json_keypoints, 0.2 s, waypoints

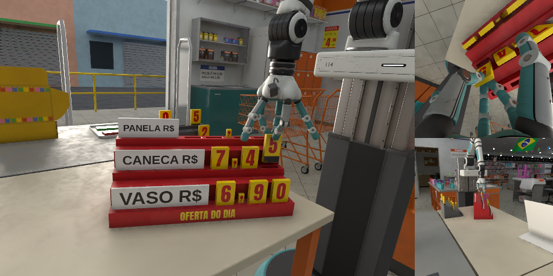R 446 19 189, 0 0 -100, -32 -95 0, 7, tips 0 -12 146, 89 -29 145, 6 10 146, -6 9 146, -100 -33 140. Base. Camera 924 474 338, -50 -82 -26, -86 51 6
{"arm": {"points": [446.6, 19.3, 309.1, 450.7, 31.7, 189.0, 442.1, 5.9, 189.1], "thumb": [0.0, -11.9, 145.7], "index": [89.1, -28.9, 145.0], "middle": [6.3, 9.7, 145.7], "ring": [-6.3, 9.4, 146.3], "little": [-99.6, -32.6, 140.2]}, "base": [0.0, 0.0, 0.000]}

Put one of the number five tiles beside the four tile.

{"arm": {"points": [446.8, 18.4, 307.3, 451.8, 33.4, 187.2, 441.5, 2.6, 187.3], "thumb": [0.0, 15.1, 124.9], "index": [88.8, -28.7, 145.2], "middle": [-5.7, -11.2, 128.8], "ring": [4.9, -14.4, 127.4], "little": [-99.5, -32.5, 140.7]}, "base": [-0.1, -0.1, 0.000]}
